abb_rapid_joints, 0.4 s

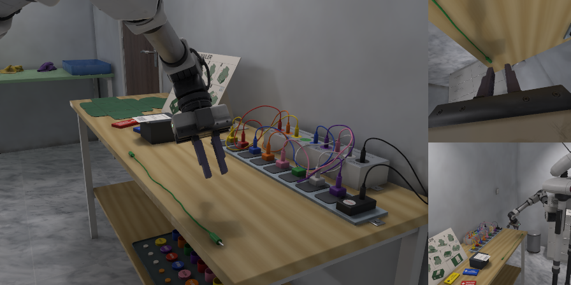R joints 53 108 -113 123 70 -89 -22, 680 -112 104, 18 -55 -81, 98 10 15, 22. Torso joints 681. Base. Camera 536 -773 368, 20 93 -30, 98 -21 0
MoveAbsJ [53.3,107.9,-113.5,122.6,70.2,-88.6,-22.2], vmax, fine, tool0;
g_MoveTo 21.5;
Set_torso [681.0];
Set_base [0.0,0.0,0.0];

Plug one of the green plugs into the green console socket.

MoveAbsJ [50.8,107.4,-123.4,125.9,62.2,-91.8,-25.9], vmax, fine, tool0;
Set_base [0.2,0.0,0.0];
